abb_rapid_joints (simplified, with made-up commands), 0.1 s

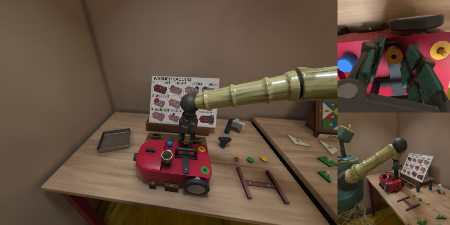R joints 123 17 64 111 -65 -67 92, 609 94 158, 1 0 -100, -19 -98 0, 37. Torso joints 590. Base. Camera 135 29 626, 81 28 -52, 33 -94 0
MoveAbsJ [122.6,17.2,64.4,110.9,-64.7,-66.8,92.2], v10, fine, tool0;
g_MoveTo 37.4;
Set_torso [590.4];
Set_base [0.0,0.0,0.0];

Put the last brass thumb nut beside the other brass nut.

MoveAbsJ [125.7,15.6,61.1,110.7,-61.6,-64.0,116.9], v150, fine, tool0;
Set_torso [589.2];
Set_base [0.1,0.0,0.0];
